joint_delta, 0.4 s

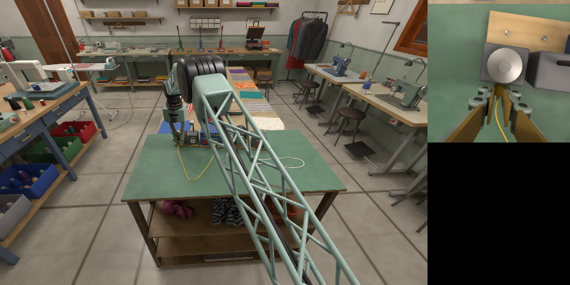R joints -21 63 54 0 63 28, 1001 371 58, 0 0 -100, -13 -99 0, 14. Torso joints 156. Base. Camera 67 205 733, 80 -4 -59, -5 -100 0

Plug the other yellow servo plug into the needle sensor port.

R500499498500503500486 B500500500
